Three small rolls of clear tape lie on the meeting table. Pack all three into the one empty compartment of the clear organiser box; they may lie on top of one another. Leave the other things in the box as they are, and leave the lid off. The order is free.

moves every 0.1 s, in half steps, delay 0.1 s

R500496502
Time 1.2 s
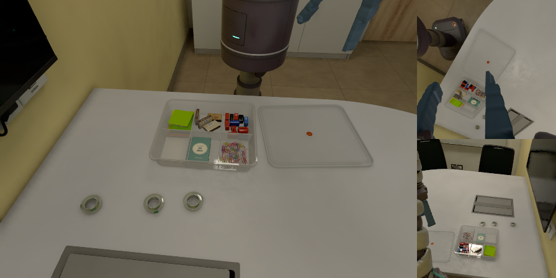C547 R578571387500600501564501423116e571450428

R490500497
R479506488498502500491
R459514471498502502500
R441520455498504504485
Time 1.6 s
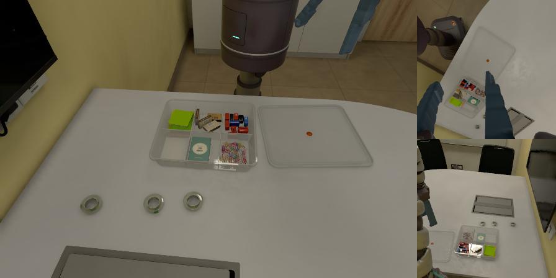C547 R575572384500600500563500422108e569451426

R426526443496506504500
R422526439494506503491
R418528438494506503500
R420528441493506505490
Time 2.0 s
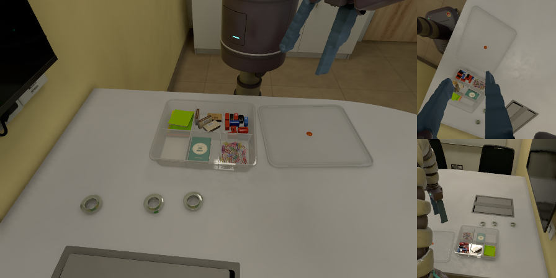C547 R557579370497600498560500420090e557459414

R420528439491506505500
R423526437491506505491
R420526441491508505500
R420528439491508505494
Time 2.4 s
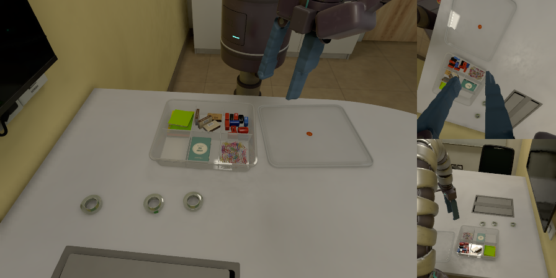C547 R542585358495600496556499417071e548465406

R418528438489508505500
R420528439491508505500
R422528439491506505500
R424530439489506505500
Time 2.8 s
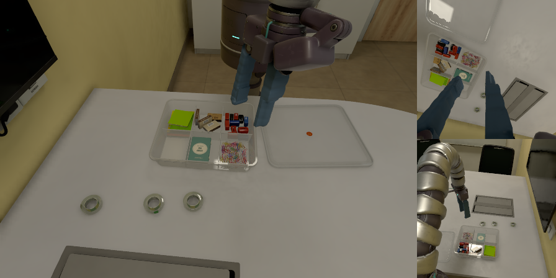C547 R524592345492599492551498414065e537475398

R422534439489508505500
R422534439489508505497
R424542441491506505497
R426544441491506505500
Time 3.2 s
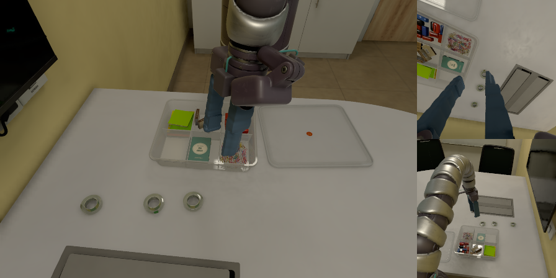C547 R507601331488599488547495412062e525488391

R432552444489506505500
R437562453490504503500
R455562467492502503500
R474554479494502503500
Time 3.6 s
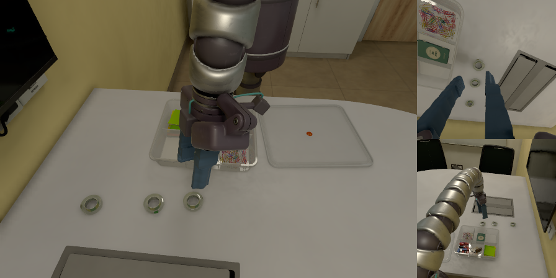C547 R493614320486598486544493410062e515508385

R491534489
R500516498
R502500498
R502496500
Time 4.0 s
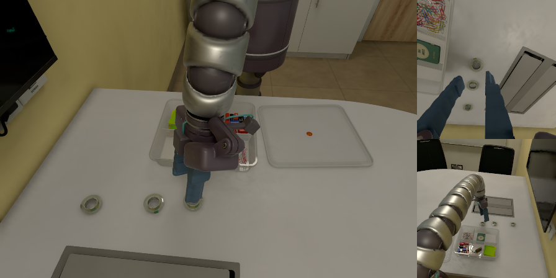C547 R491621318485598484543492410062e513519384

hold
hold
hold
hold
R502496504
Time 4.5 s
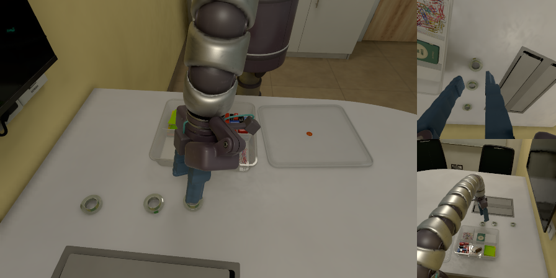C547 R491621318485597483543491410062e513518384

R501494506
hold
hold
hold
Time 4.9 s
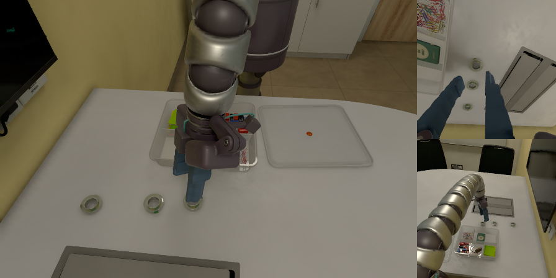C547 R491621318485597483543491410062e514517384

hold
R502508502
R502524500
R502546500
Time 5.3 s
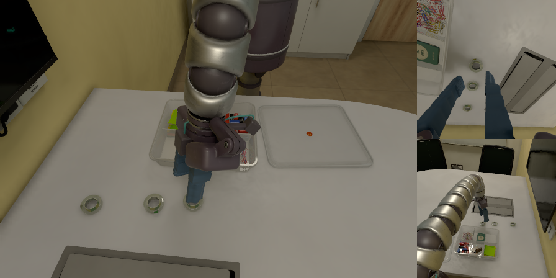C547 R491623318485597483543491410062e513518384

R500558498
R500552498
R500544502
R500524500
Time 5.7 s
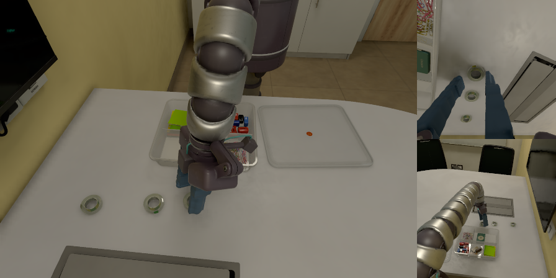C547 R491635318485598484543492410062e514532383

R500516502
R500506502
hold
hold
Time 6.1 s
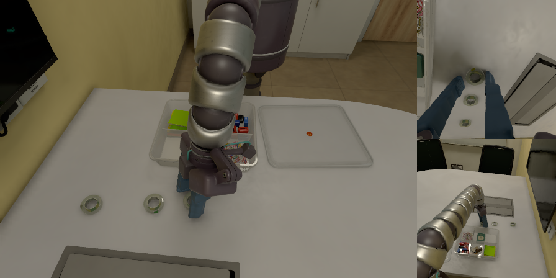C547 R491638318485597483543491410062e514536384

R500496502500500500479
hold
hold
hold
hold
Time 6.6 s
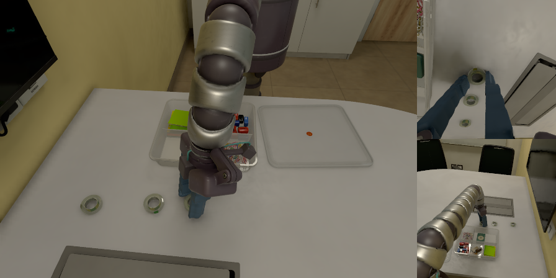C547 R491639318485598484543492410048e514537384

R502496504498500500492
R502488504
R500474504
R497452506500504500500
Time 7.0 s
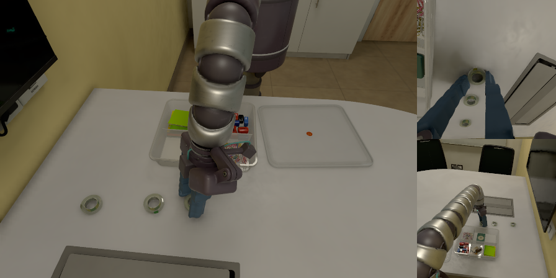C547 R491638318485597483543491410047e513534384

R494430515502510500500
R487416529502518500500
R476424552502524498500
R466442571502528498500
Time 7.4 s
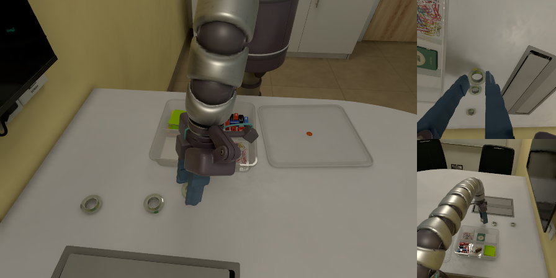C547 R490625321483597483537490407047e514518385

R459460582502532500500
R458480588504532500500
R456492590504532500500
R456500590504530498500
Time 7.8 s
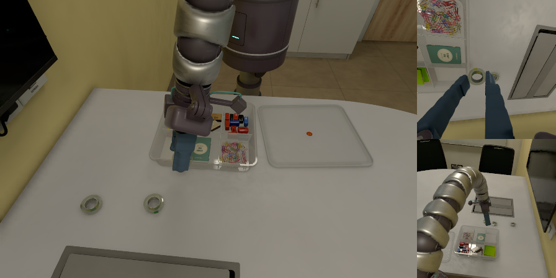C547 R482617338481597487515490402047e510501391

R456506588502526500500
R463512576502520500500
R476520552502514500500
R486520531502508500500
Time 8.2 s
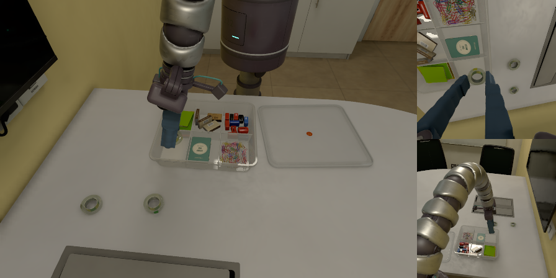C547 R473618356479597491496490401047e504496398

R494510513
R498502504
hold
R500498502
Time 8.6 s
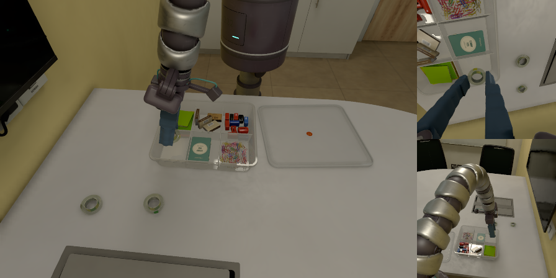C547 R471622359478597493493491401047e502498398

hold
hold
R500508500
R500526496
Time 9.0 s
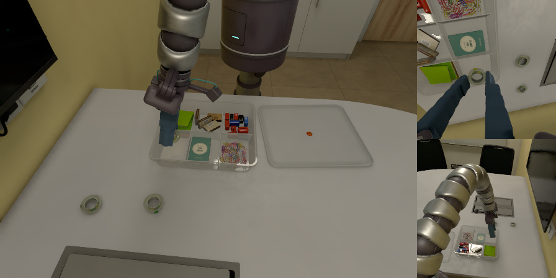C547 R471622360478597493493491401047e502498398

R500546496
R500558500
R500552502
R502536504
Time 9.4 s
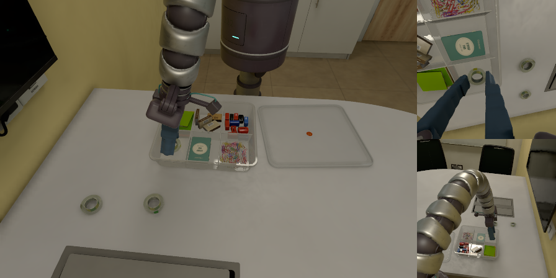C547 R471632358478597494493492401047e502507396

R502516502
R500504502498500500510
R500498502500502500507
hold
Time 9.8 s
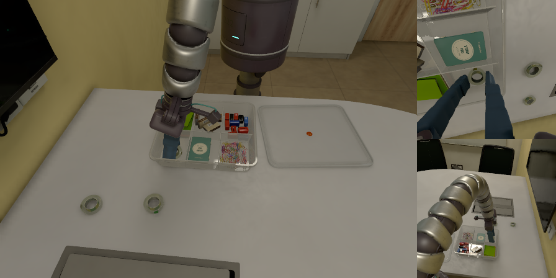C547 R471638358478597493493491401049e501512395

R502496502500500500500
hold
R500496502
hold
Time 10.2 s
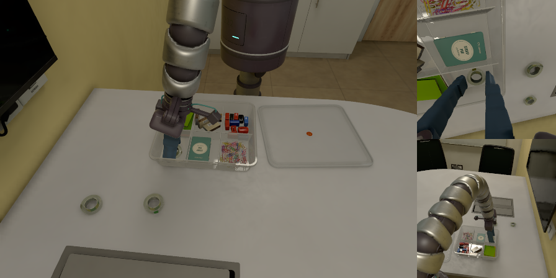C547 R471638359478597493492491401054e501512395

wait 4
R500494500
hold
R500496502
hold
R500494502
R500482502
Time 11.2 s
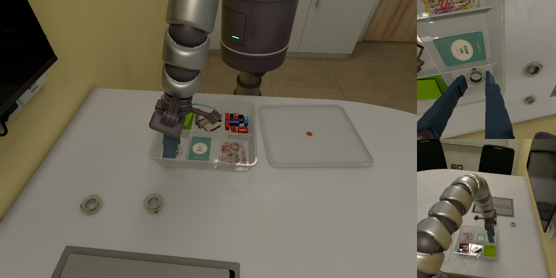C547 R471637358478597493492491401054e501512395

R500468502
R500442502
R500424498500498500500
R499420476500490504500
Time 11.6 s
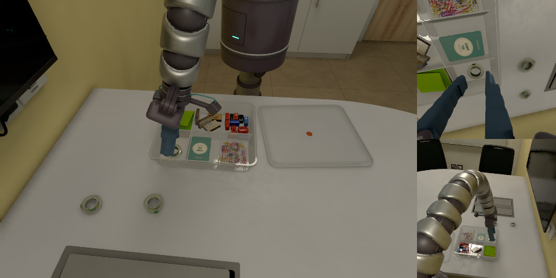C547 R471628358478597492493491401054e502505396

R494428447497482508504
R490450424497476512500
R490476414496472514503
R489488404496470516500
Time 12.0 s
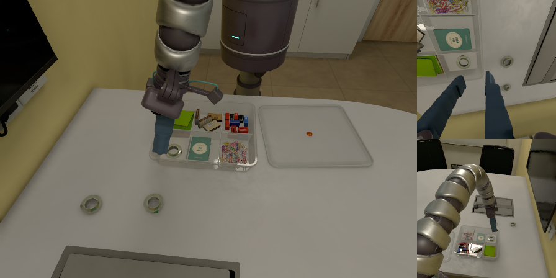C547 R469616345474596487508489401061e505498396

R488494408496470516500e516550468
R488502408494472513500e512562467
R488506414494474513500
R487516436497480512500
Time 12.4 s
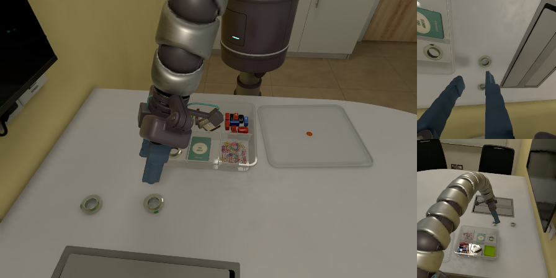C547 R467616325469593480530490405061e507509388

R491518457495488509500
R496514479
R499506494
R500500502
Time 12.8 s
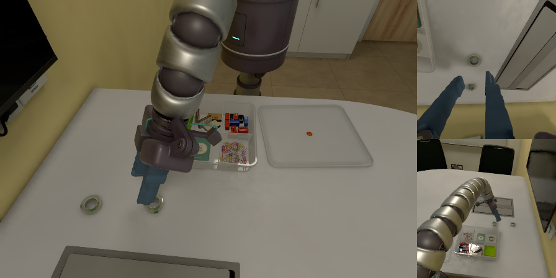C547 R466620316466591477537490408061e508521385

R500498504
hold
hold
R500508502
R500524502
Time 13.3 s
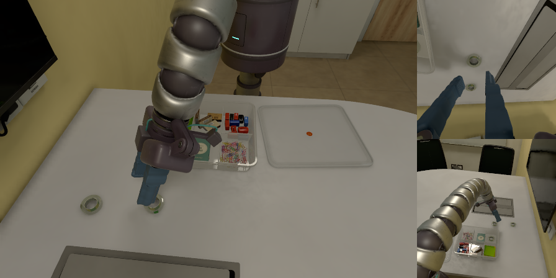C547 R465620316466591476537490408061e508521385

R500544502
R500554502
R502554504
R500540502
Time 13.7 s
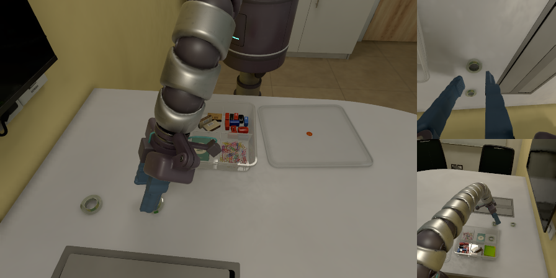C547 R465630316466591476537490408061e508530385

R500524500
R500516504
R502506504
hold
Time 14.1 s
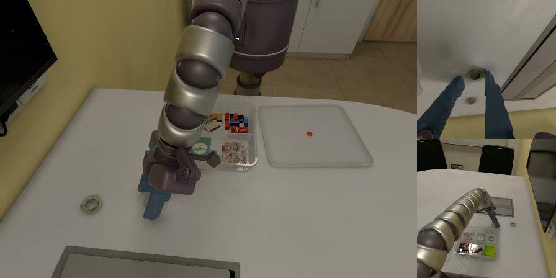C547 R465637316466591476537490408061e508538385

hold
hold
R500498502500500500480
hold
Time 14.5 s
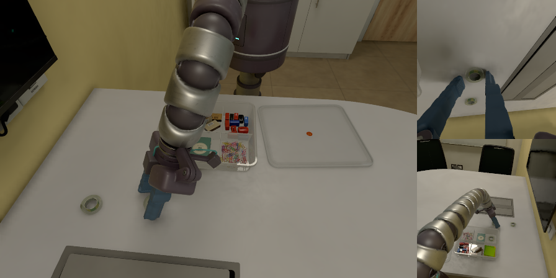C547 R465637316465591476537490408061e508538385

hold
R500494502
R500492502
R500476502500500500492
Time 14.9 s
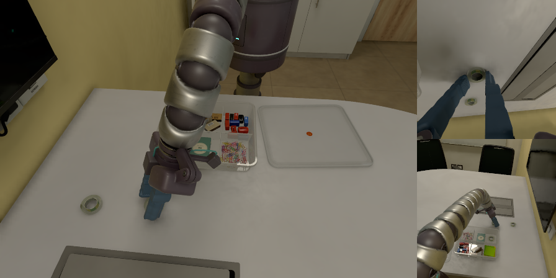C547 R465638316466591476537490408047e508538385

R501458506
R504432519500508500500
R503410530500518500500
R508418555502522498500
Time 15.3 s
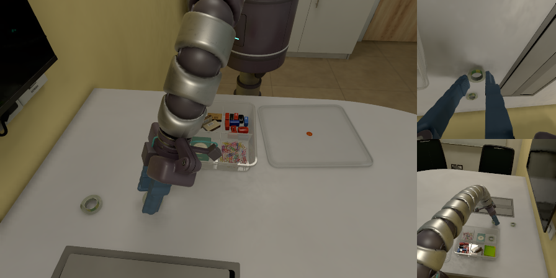C547 R466630317465590476535489407047e509527385

R507438579504526498500e499416526
R505462595504530498500e503432527
R505480613502534498500
R509494616502532498500
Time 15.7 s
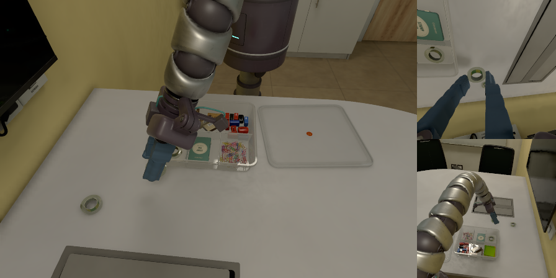C547 R467616332461590482519489402047e511506390

R510504610504528498500
R508516585504522498500
R507526563504516498500
R504522533
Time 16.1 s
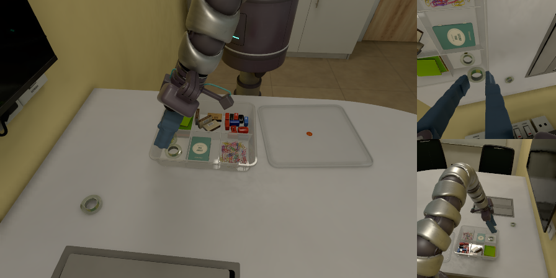C547 R469617355458590490499489401047e515499396

R503512512
hold
R500498502
hold
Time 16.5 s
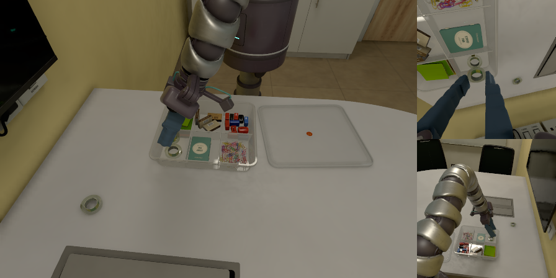C547 R470621359459591493495490401047e516501396

hold
R500508504
R499520506
R499536506
R502544504
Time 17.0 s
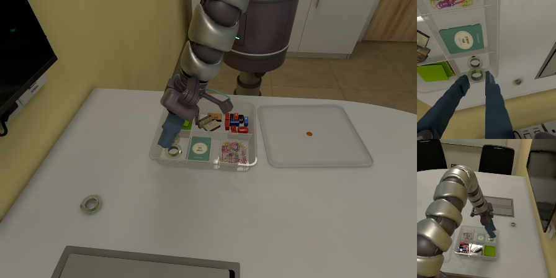C547 R470624359458591493495490401047e515503396

R502540502
R500526500
R500510502
R500502502498500500510
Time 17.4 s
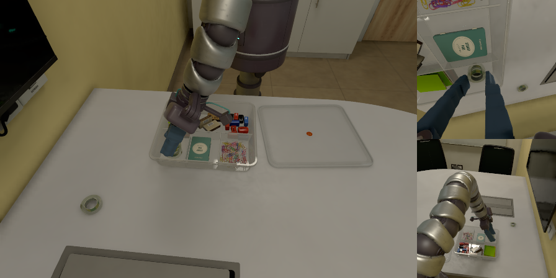C547 R470633359458591493496490401047e514511395

R500498502500500500507
hold
hold
hold
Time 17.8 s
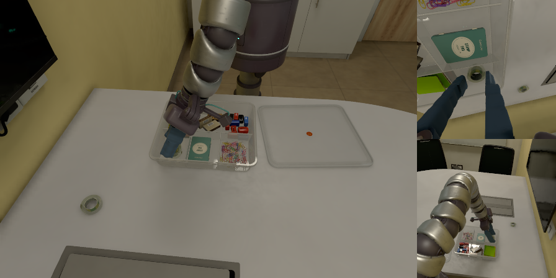C547 R470633360458591493495490401054e514511395

hold
R500480502
R500460500
R493432493498496500500
R480416482498488502503
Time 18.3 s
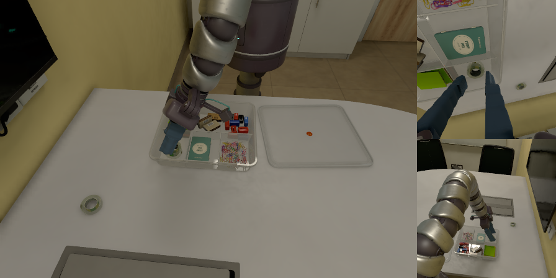C547 R470628359459591492496490401054e515508395

R460426461498478504503
R444456443500470504504
R435478436497464506500
R437490436495464507500
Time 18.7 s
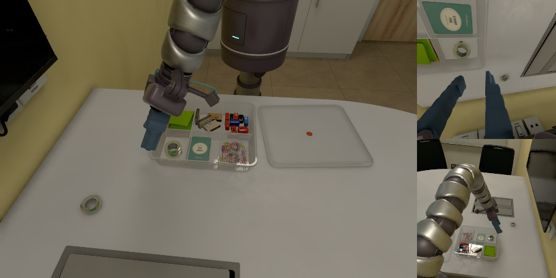C547 R460615349459590484514488402058e509498397

R441496439495462507500
R443496439495462507503
R441492435493462509500
R439496437495464509500
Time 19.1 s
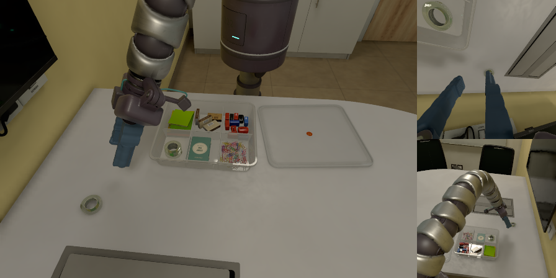C547 R447615335462588471542488410061e497503397

R435498434495464509500
R433504434495466509500
R446516448495474507500
R464522462495482506500e470574501
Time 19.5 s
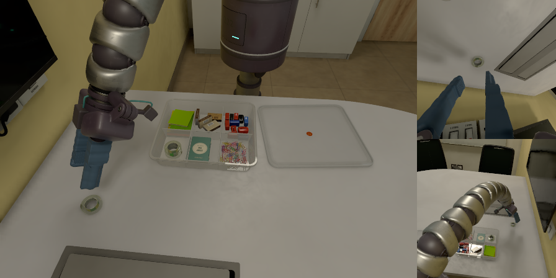C547 R432617320467586460565490424061e482520397

R482516480494490503500
R494510495496496502500
R500498500
hold
